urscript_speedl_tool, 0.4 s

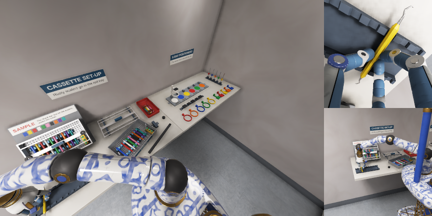R -593 705 52, 0 100 0, -79 0 -62, 9, tips 0 -15 147, 9 7 145, -8 7 146. Base. Camera 733, 0 71 71, 100 0 0

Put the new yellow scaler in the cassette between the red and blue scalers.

speedl(in_tool([0.000, 0.001, -0.016, 0.00, 0.00, 0.00]), a=5)
rq_move(255)
set_thumb([0.000, 0.000, 0.000])
set_index([0.000, 0.000, 0.000])
set_middle([0.000, 0.000, 0.000])
set_base([0.000, 0.000, 0.000])
